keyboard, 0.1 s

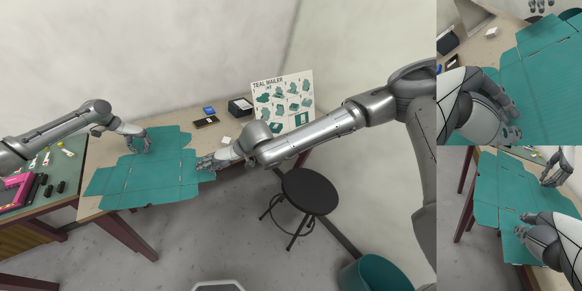R 19 509 367, 5 100 -7, -95 7 31, 38, tips 30 105 101, 29 152 108, 5 166 110, -19 157 105. L -353 515 511, -2 100 -9, -93 -5 -36, 10, tips 16 -37 134, 25 -64 135, 7 -63 135, -11 -64 131. Base. Camera 1421, 0 69 73, 100 0 0

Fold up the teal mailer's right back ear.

R> d2 f2 s12 q4 j1 L> d9 f9 w3 k1 e1 l1
